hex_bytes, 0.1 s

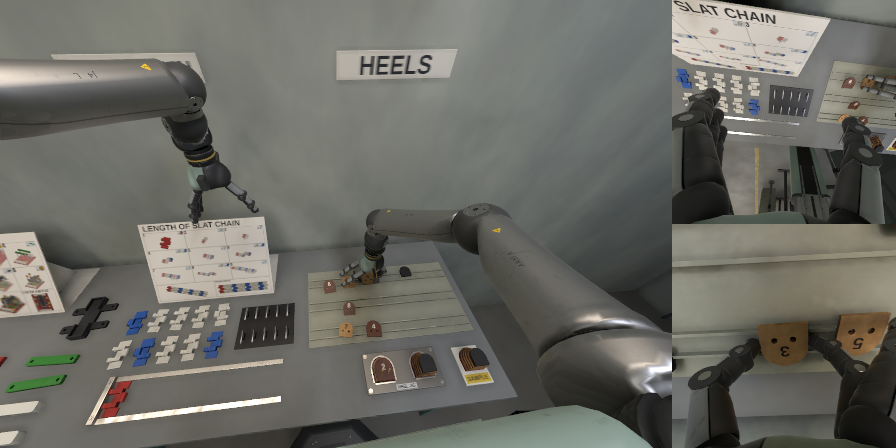R 128 770 491, -1 100 1, -99 -1 -13, 50, tips 0 -35 145, 23 103 129, 0 33 147, -23 102 129. L -300 397 464, 0 100 0, 99 0 14, 126, tips 0 76 145, 23 -74 147, 0 -74 147, -23 -74 147. Base. Camera 1593, 0 69 72, 100 0 0

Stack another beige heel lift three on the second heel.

800800800800800800BE08008417ED8007E68138007997D98007DC818800800800800800800000800800800800800800800800800800800800800800800
